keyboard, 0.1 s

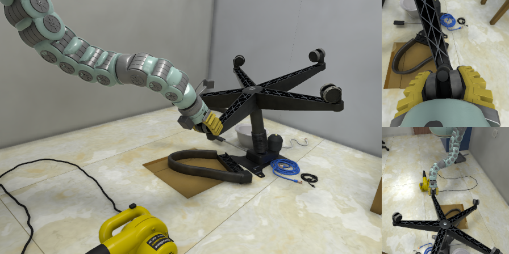R 70 295 784, 54 74 40, 72 -15 -68, 44. Camera 552, 2 35 94, 100 -6 0

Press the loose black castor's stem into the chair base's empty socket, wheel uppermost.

> z19
